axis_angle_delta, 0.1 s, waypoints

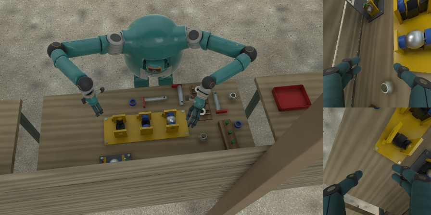R 420 -369 202, 0 -1 -100, 83 56 -1, 66, tips 0 -42 145, 12 41 147, -12 41 146. L 534 139 160, 57 -46 -68, -77 -1 -64, 75, tips 0 46 146, 12 -46 147, -12 -45 147. Base. Camera 1209 -130 1558, -48 8 -87, 12 99 2

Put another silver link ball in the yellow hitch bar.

right position: 0.0 0.0 0.0; rotation: -0.95 0.26 -0.15 0.2; thumb: 0.0 0.0 0.0; index: 0.0 0.0 0.0; middle: 0.0 0.0 0.0
left position: 1.8 6.7 -2.9; rotation: -0.71 0.48 0.51 31.2; gripper: 7.5; thumb: 0.0 0.0 0.0; index: 0.0 0.0 0.0; middle: 0.0 0.0 0.0
base: -0.1 0.0 0.0
